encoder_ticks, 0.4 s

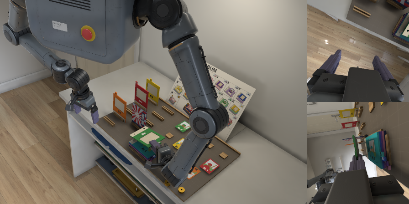R joints -23 40 -65 65 46 54 124, 128 -223 93, 68 72 -17, -8 -16 -98, 3. L joints 24 38 -114 124 12 -82 85, 93 84 165, 17 -3 -99, -22 -98 0, 94. Torso joints 718. Base. Camera -803 -502 1053, 76 24 -60, 36 -93 8
1781,2506,1308,2783,2571,2660,3461,3,2319,2479,753,3460,2180,1114,3010,94,718,0,0,2048

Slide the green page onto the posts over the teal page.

1786,2479,1321,2740,2562,2683,3464,0,2319,2479,753,3460,2180,1114,3010,94,718,0,0,2048
